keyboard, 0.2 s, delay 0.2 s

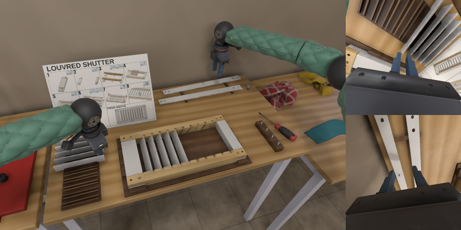R 231 628 966, 0 100 -1, 32 0 -95, 47. L -267 641 477, -10 99 12, -62 -15 77, 14. Base. Camera 736, 0 70 72, 100 -1 0

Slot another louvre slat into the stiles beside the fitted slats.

L> a34 r1 s5 k2 e7 l1
